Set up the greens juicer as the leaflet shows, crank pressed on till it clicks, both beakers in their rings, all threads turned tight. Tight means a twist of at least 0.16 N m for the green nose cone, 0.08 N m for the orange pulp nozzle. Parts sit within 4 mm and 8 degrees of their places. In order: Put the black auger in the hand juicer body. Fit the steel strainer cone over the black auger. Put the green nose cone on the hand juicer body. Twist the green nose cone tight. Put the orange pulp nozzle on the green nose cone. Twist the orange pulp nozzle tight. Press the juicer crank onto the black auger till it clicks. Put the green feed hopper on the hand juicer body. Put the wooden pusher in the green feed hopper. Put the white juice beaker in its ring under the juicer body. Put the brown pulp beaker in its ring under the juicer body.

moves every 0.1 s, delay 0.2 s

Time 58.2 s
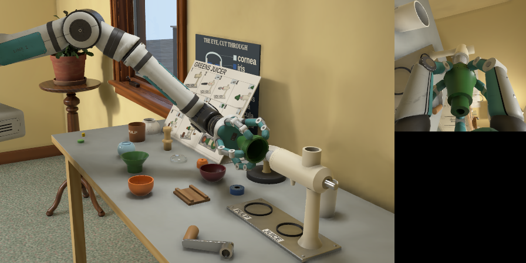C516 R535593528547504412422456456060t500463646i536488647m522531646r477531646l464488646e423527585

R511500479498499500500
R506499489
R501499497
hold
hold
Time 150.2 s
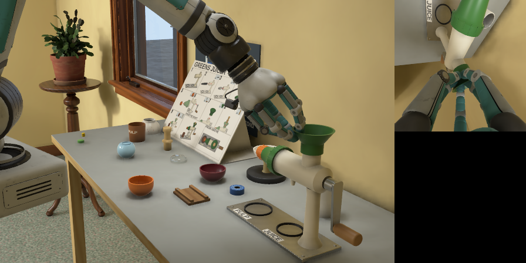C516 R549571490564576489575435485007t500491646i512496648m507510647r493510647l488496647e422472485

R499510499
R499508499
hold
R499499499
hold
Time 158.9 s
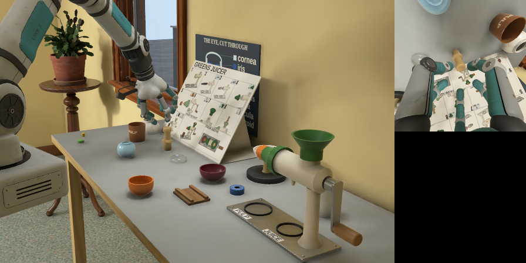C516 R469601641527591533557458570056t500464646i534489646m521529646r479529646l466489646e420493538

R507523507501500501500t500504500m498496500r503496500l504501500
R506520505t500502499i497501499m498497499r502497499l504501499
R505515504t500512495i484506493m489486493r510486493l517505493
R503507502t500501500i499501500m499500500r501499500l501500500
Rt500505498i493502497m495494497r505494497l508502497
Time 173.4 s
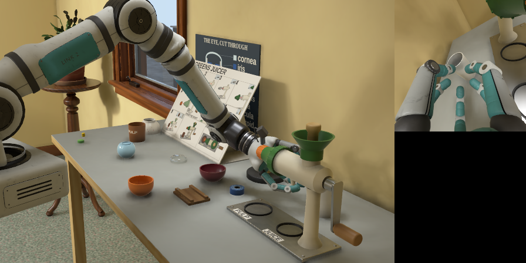C516 R565613535574534442473594521042t500471646i527491646m517523647r483524647l472491647e462518528

hold
Rt500511502i510497500m506508500r494509500l490497500
Rt500518497
Rt500526488i510496500m506509500r494509500l490497500
Rt500530478i511496500m507510500r493510500l489496500
Rt500526478i509497500m507510500r492510500
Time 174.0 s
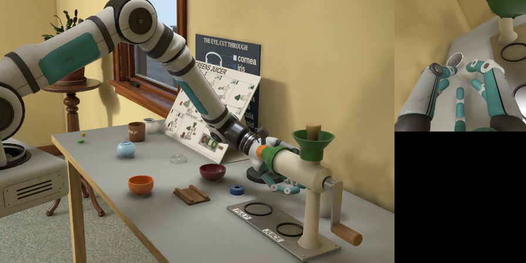C516 R565613534574534442473594521044t500480647i533490646m521528647r479529647l466489647e462518528

Rt500520482m507510500r493509500
Rt500516484
Rt500515479
Rt500510481
Rt500505488
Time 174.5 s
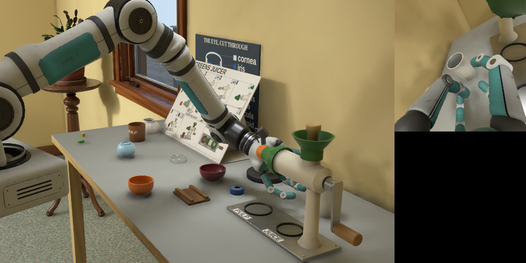C516 R565613534574534442473594521064t500518619i544486646m530541647r470541647l456486647e462518528

Rt500501495
hold
R501499498
R507502493
R514506487500501500500
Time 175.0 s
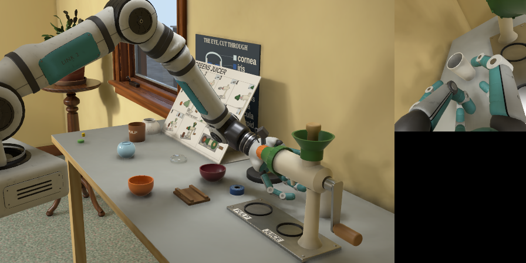C516 R565613534574534442473594521072t500528600i545486646m531542647r469542647l456485647e462518528

R519509483
R520510482
R517507484
R513505487
R507503493
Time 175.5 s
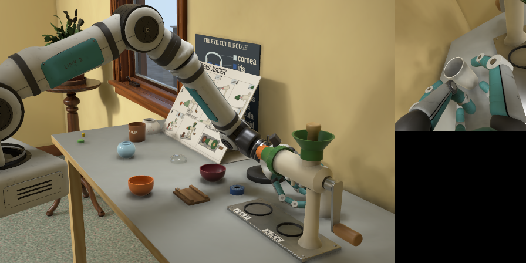C516 R573617528573534442473594521072t500528600i545486646m531542647r469542647l456485647e466523526

R502501497
hold
hold
hold
hold
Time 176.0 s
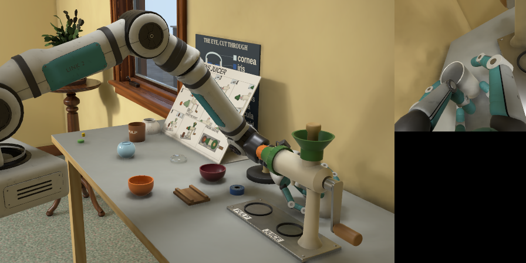C516 R577619525574534442473594521072t500528600i545486646m531542647r469542647l456485647e469525524

R499499501
hold
hold
R499499499
hold
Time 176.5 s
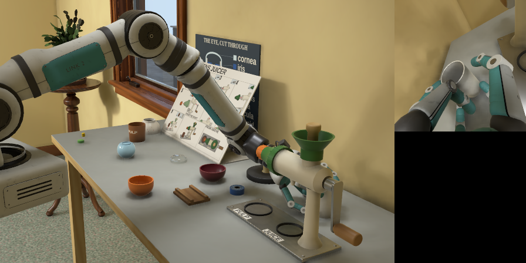C516 R576619525574534442473594521072t500528600i545486646m531542647r469542647l456485647e469525524

Ri489504500l511504500
Ri492503502l509503502
Ri491503502l509503502
Ri490503500l510503500
Ri488504499l511504499
Rl509503498
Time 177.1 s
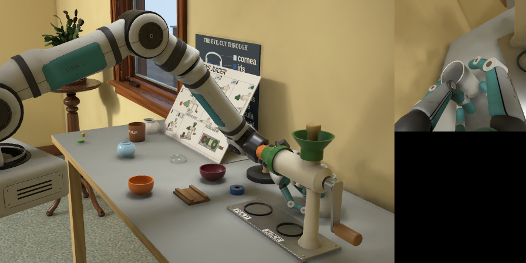C516 R576619525574534442473594521072t500528600i537488648m531542647r469542647l464488648e468525524

Ri488503497l511503497
Ri486504496l514504496
hold
Ri487503496
Rl513503496
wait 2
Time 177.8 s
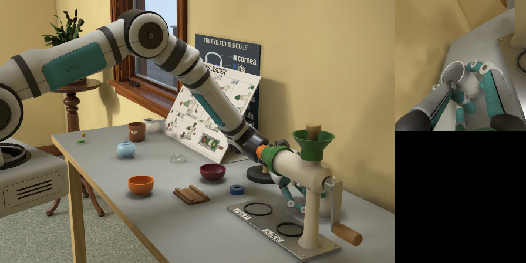C516 R576619525574534442473594521072t500528600i531491649m531542647r469542647l469491649e468525524

R499488499
R499477499
R499473499
R499478499
R500486499
hold
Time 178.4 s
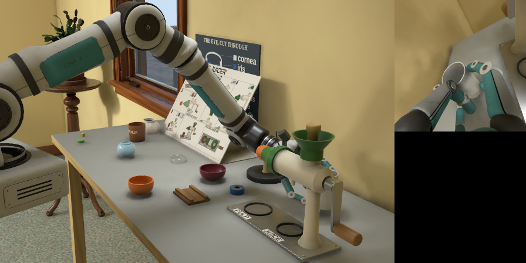C516 R576611525574534442473594521072t500528600i531492649m531542647r469542647l469493649e467520523

hold
hold
R495487504500501500500
R490473509500503500500
R484461514501504501500
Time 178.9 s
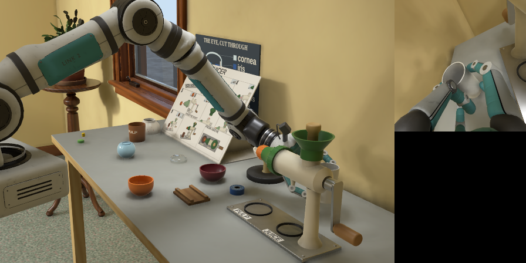C516 R576608525574534442473594521072t500528600i531492649m531542647r469542647l469493649e466518522

R480456515502505502500
R477453515502505501500
R474453512501505501500
R469455509501504501500
R465458505502504501500
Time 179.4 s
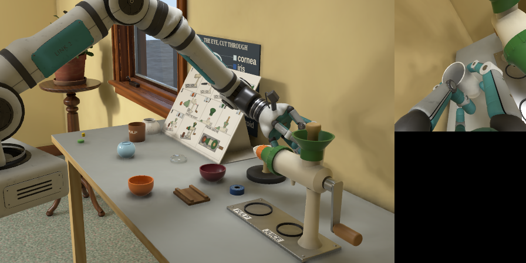C516 R569591531569537438473593525073t500528600i531492649m531542647r469542647l469493649e457506523

R461463500502503501500
R457468495501502501500
R454477488501500501500
R454487484501499501500
R462497483500498500500
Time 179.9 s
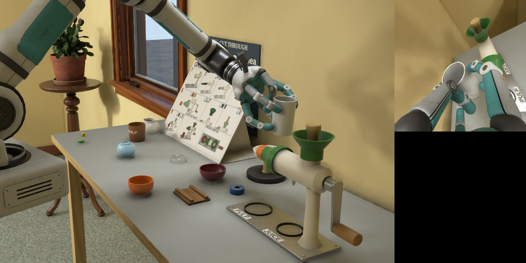C516 R548568534565540435473592529073t500528600i531492649m531542647r469542647l469493649e441489518

R472503484500497500500
R479507485500497500500
R482509485500496500500
R480518481500493500500
R477528475500490499500
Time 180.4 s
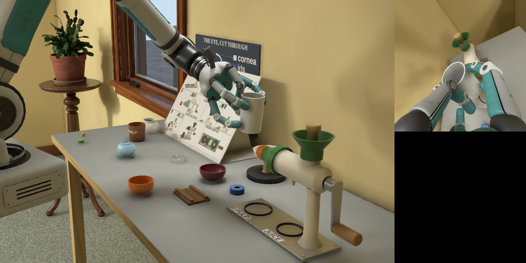C516 R530566526568540439471591528072t500528600i531492649m531542647r469542647l469493649e428478509

R480537471499487499500
R487543471499485499500
R495548474499483499500
R502550477499483498500
R509550481498483498500
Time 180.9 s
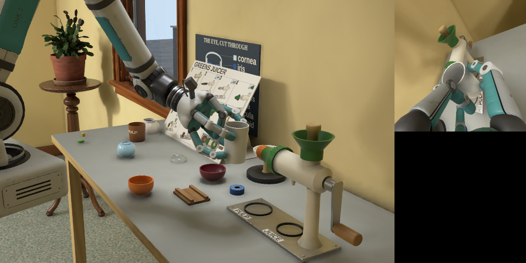C516 R521582513580538454468592521073t500528600i531492649m531542647r469542647l469493649e425476504

R514548484498483499500
R521539487499486499500
R529528489500490499500
R533515491
R534505492500498499500
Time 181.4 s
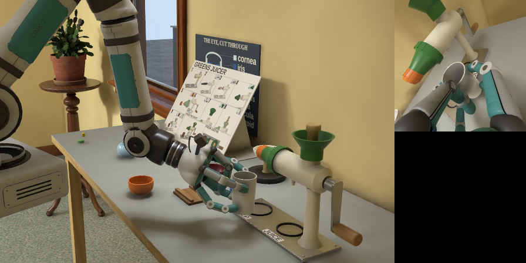C516 R525606505590536476466593509073t500528600i531492649m531543647r469542647l469493649e447488506

R533500493
R530500493
R527498494
R522498494
R513498496
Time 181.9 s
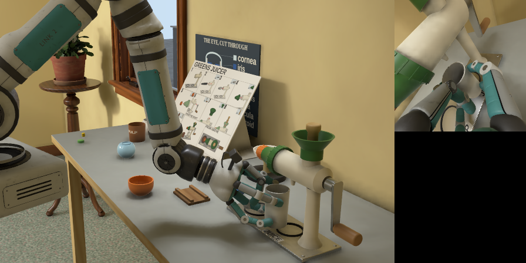C516 R545613501592534483467594507073t500528600i531492649m531543647r469542647l469493649e457495501

hold
R499499500
hold
hold
hold
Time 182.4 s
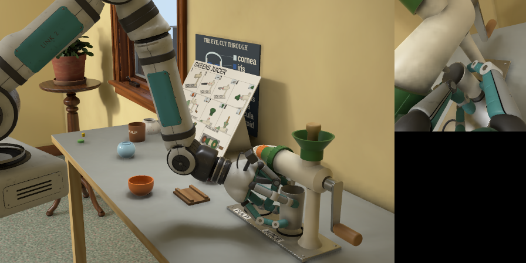C516 R551613500592534483466594507072t500528600i531492649m531543647r469542647l469493649e459496500

R499502500501500500500
R499505500
R500507499
R500507499
R499504499
hold
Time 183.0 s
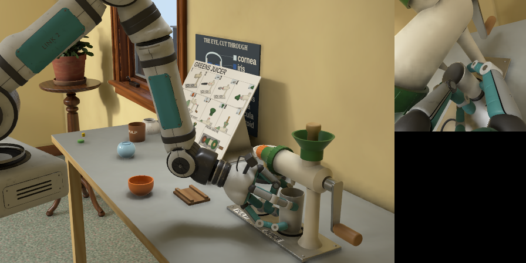C516 R551615500592534483466594507073t500528600i531492649m531543647r469542647l469493649e461497500

hold
hold
Ri508497500l492497500
Ri510497500l490497500
Ri509497499l491497499
Ri509497499l491496499
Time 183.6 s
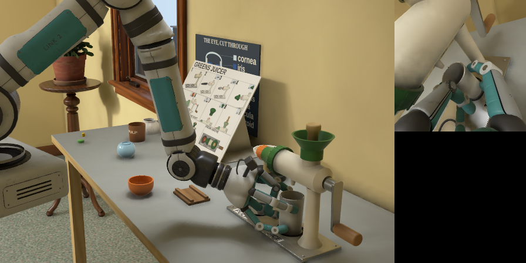C516 R551616500592534483466594507073t500528600i531492649m531543647r469542647l469493649e461498500

Ri503498499l497497499
Ri501498499l499498499
Rl501499499
Ri499499499
hold
hold
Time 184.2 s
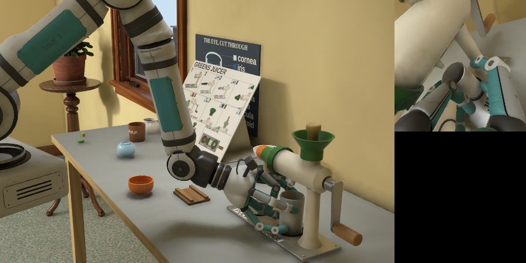C516 R551616500592534483466594507073t500528600i541488647m531543647r469542647l459488648e461498500

R487495502
R473490505
R463485507
R459484510
R463488517500499501500
R470493526499497502500
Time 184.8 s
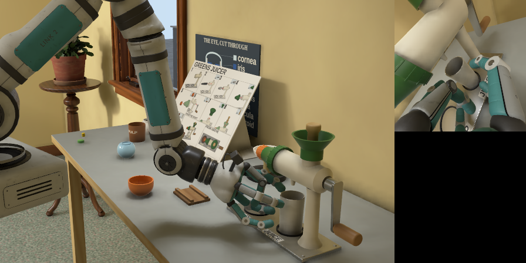C516 R542613501592534483466594507073t500528600i541487647m531543647r469542647l459487647e456494502

R473497536498496504500
R474498543498495505500
R474498546498495505500
R473498546498495505500
R473496546499494505500
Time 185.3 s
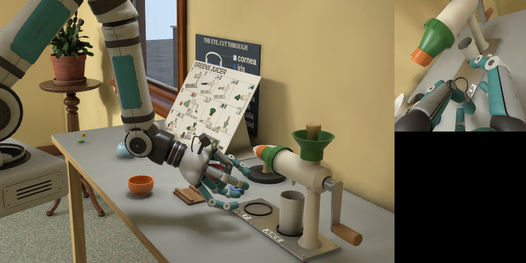C516 R526609515591538487462592504072t500528600i541487647m531543647r469542647l459487647e444487510

R474496546499494505500
R475496546498494505500
R475495546498493505500
R474495545499493505500
R475495545499493505500
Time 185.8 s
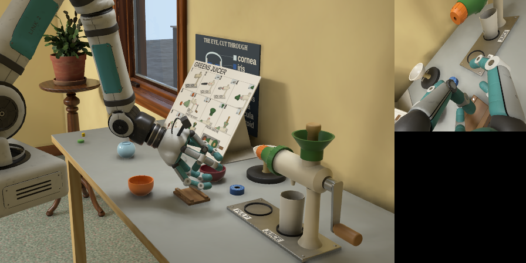C516 R509608543588546495453588495073t500528600i541487647m531543647r469542647l459487647e430484519

R475494546499493505500
R475494546499493505500
R475494545499493505500
R475494545499493505500
R475494545499492505500
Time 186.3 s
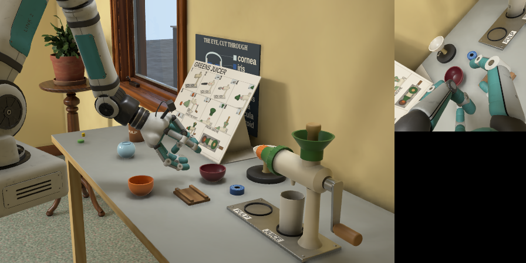C516 R496606566584553504447584487073t500528600i541487647m531543647r469542647l459487647e420482523

R475494545499492504500
R475495545499492504500
R474495545499492505500
R474494545500491505500
R474495545500491505500
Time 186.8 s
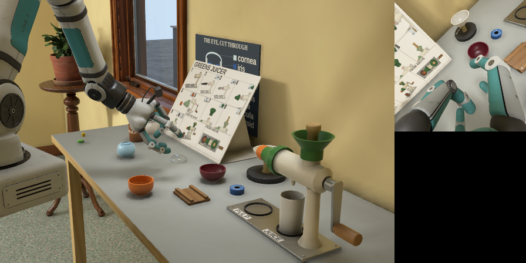C516 R480603594578561514443579476073t500528600i541487647m531543647r469542647l459487647e413483528

R475496544500491504500
R474497545500490504500
R474498544500489504500
R474498544500489505500
R473500544500489505500
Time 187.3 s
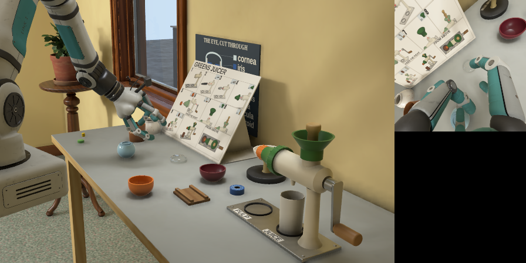C516 R465602619570567525441573466072t500528600i541487647m531543647r469542647l459487647e408486534

R473502544501488504500
R473505543501488504500
R473507542501487504500
R473509541501486504500
R474511537502487503500
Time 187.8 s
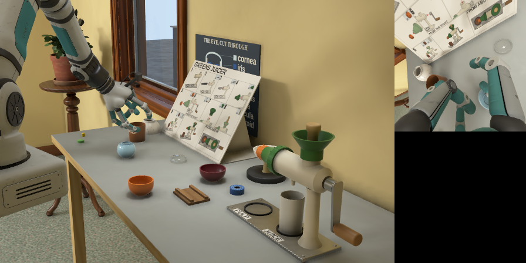C516 R450603644557572538444569453073t500528600i541487647m531543647r469542647l459487647e405493542

R479510528502489502500
R485508519502492502500
R493503509
R499500501500498501500
R501498499500499500500
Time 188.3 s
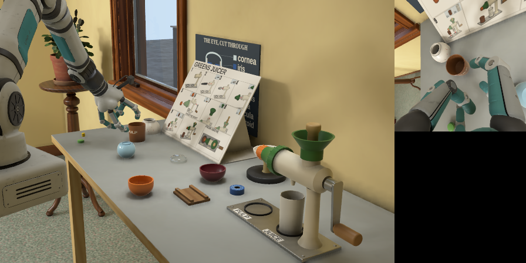C516 R437609663544574550452567444073t500528600i541487647m531543647r469542647l459487647e403501549

hold
hold
hold
hold
hold
R501498497
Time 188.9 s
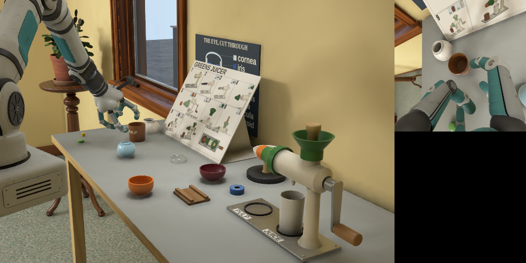C516 R436609664543574551452567443073t500528600i541487647m531543647r469542647l459487647e403501550

hold
hold
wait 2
Ri506498500m494492500r506492500l494498500
hold
Ri505498500
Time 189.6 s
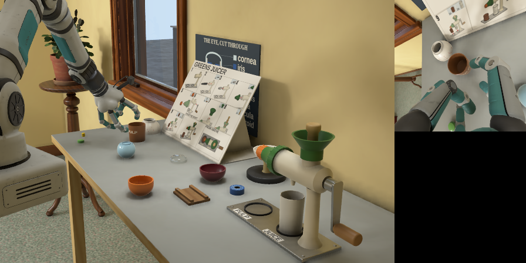C516 R436609663543574551452567443073t500528600i541487647m531543647r469542647l459487647e403501550

hold
hold
hold
hold
hold
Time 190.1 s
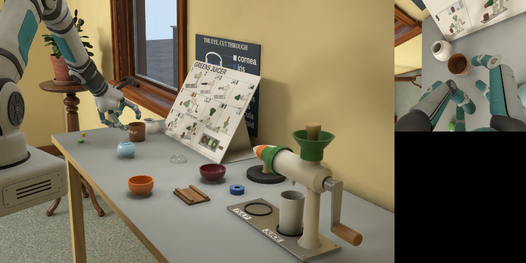C516 R436609663543574551452567443060t500528600i546485647m525535647r475535647l453485647e403501550

hold
R504507504
R509515510
R512520513
R513520513
R511517511501500500500
R509513509
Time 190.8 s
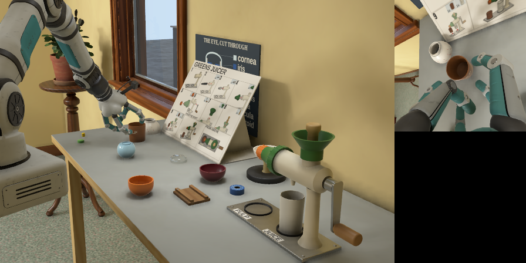C516 R440615667543574551452567443060t500528600i546485647m525535647r475535647l453485647e405507554

R505506504
hold
R500498499
hold
Ri489503500l510503500
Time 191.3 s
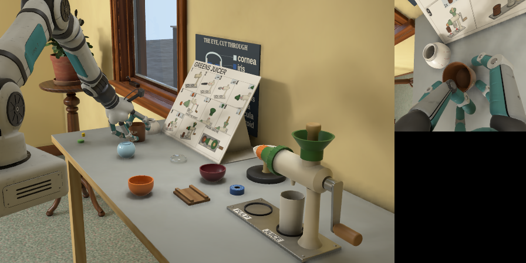C516 R444622672543574551452567443060t500528600i546485647m525535647r475535647l453485647e407514558

Ri490503501l510503501
Ri490503501l510503501
Ri490503500l511503500
Ri490504499l511503499
Ri488504498l513503498
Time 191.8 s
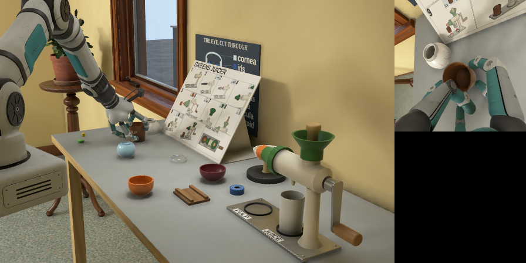C516 R444622672543574551452567443060t500528600i538488648m525535647r475535647l462488648e407514558

Ri487504498l513503497
Ri487503497
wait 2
R499489498
R499477498
R500472499
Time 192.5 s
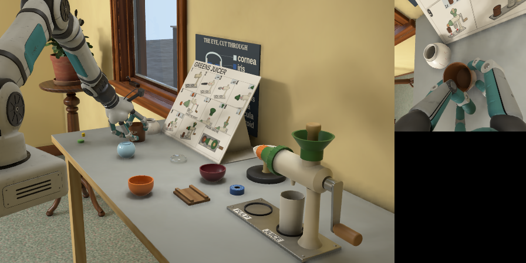C516 R444621672543574551452567443060t500528600i535489649m525535647r475535647l464490649e407514558

R501477498
R501486498
hold
hold
hold
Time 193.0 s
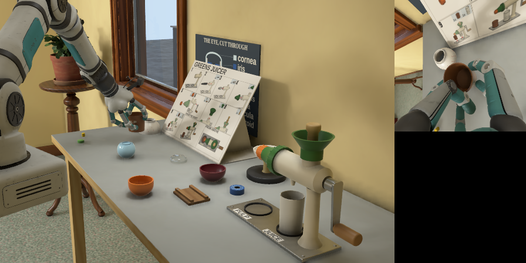C516 R443611671543574551452567443060t500528600i535491649m525535647r475535647l464491649e407508554

R507498488500503501500
R515497475500507501500
R523495463500511500500
R526495457500514500500
R528494454500515500500
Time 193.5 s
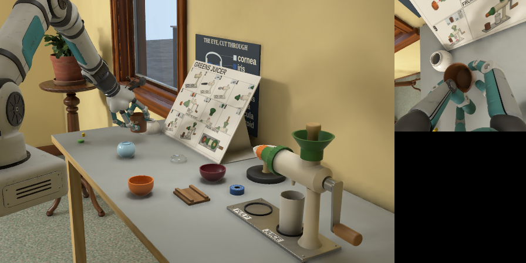C516 R446611668544575550450567445060t500528600i535491649m525535647r475535647l464491649e407505553

R528494453500515500500
R529493453499516500500
R528492453499516500500
R527492453499516500500
R527492453500516500500
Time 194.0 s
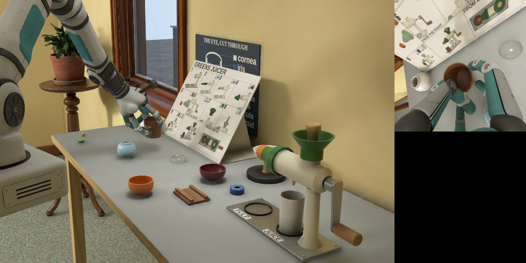C516 R462608643556575535436566461060t500528600i535491649m525535647r475535647l464491649e411496544

R528493453500517500500
R527493453499517500500
R527494453499517500500
R527494453499517500500
R527495453500516500500
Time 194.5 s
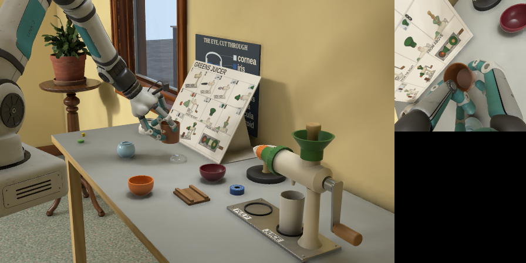C516 R477605620563575519428566480060t500528600i535491649m525535647r475535647l464491649e415489535

R527496453500516500500
R527497452499517500500
R527498452499517500500
R527500453499516499500
R527501453500516499500
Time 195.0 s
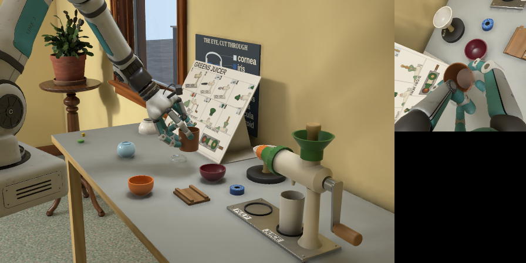C516 R493603592566575496425566505060t500528600i535491649m525535647r475535647l464491649e420485528

R527502453500516500500
R527504452500516500500
R527507452499515500500
R527508453499515500500
R527510454500514499500
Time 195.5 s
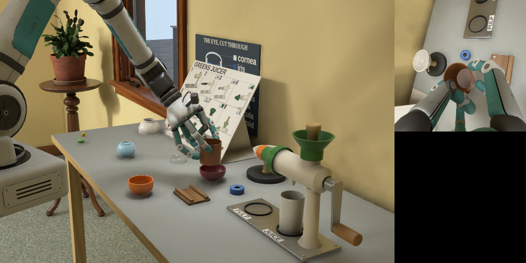C516 R509604567562575477430566527060t500528600i535491649m525535647r475535647l464491649e428485523

R527512454500514499500
R526514455500513500500
R526515458500511500500
R525513464500508499500
R524510471500504499500
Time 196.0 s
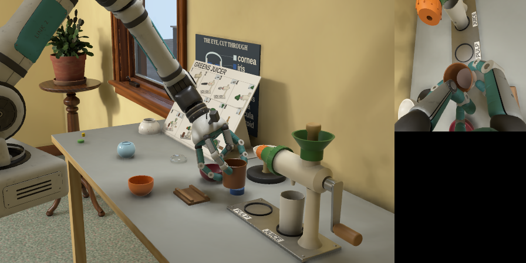C516 R522610544554575462438566542060t500528600i535491649m525535647r475535647l464491649e439489519

R520507478
R516505483
R509502491
hold
hold
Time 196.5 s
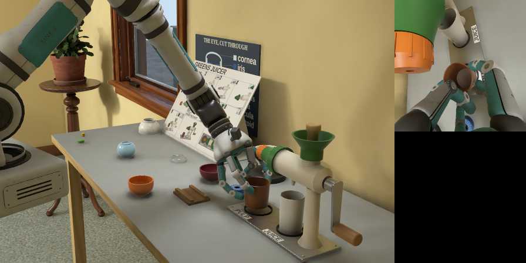C516 R535616528550575457443566548060t500528600i535491649m525535647r475535647l464491649e448493516

R499499499
hold
hold
R499500500
hold
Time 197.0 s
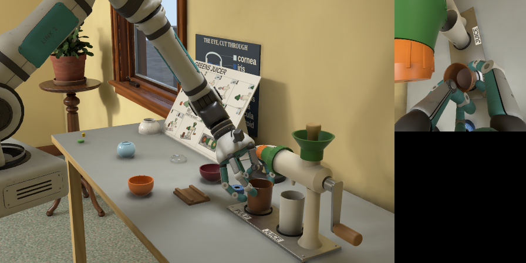C516 R537617527551575457443566548060t500528600i535491649m525535647r475535647l464491649e449493516

hold
hold
R499503499
R498507499
R498506499
R499502499
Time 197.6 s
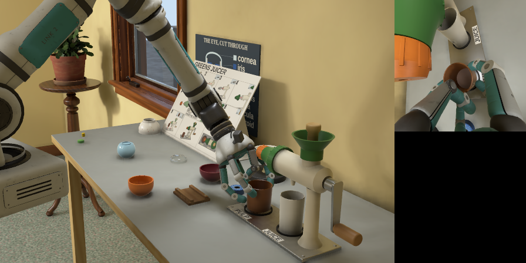C516 R536617527551575457443566548060t500528600i535491649m525535647r475535647l464491649e449494516

hold
hold
Ri512496500l488496500
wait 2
Ri507497499l493497499
Ri501499499l500499499
